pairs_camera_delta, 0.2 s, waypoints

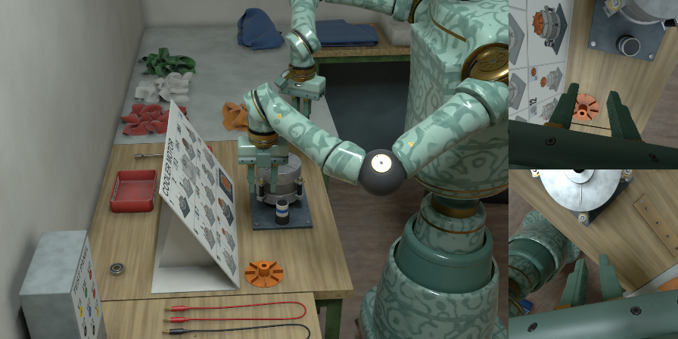R 123 -131 1615, 2 85 53, -88 -24 41, 16. L 19 38 1423, 0 84 54, 100 -1 3, 38. Base. Camera 946, -1 -85 -53

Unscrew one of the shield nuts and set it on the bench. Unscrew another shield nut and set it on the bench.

R: position x=-6 y=+28 z=-5 rotation rx=-0.5 ry=-0.5 rz=+0.2 | L: position x=-2 y=-27 z=+42 rotation rx=+0.2 ry=+11.9 rz=+7.4 | base forward=+0 left=+0 turn_left=+0.0
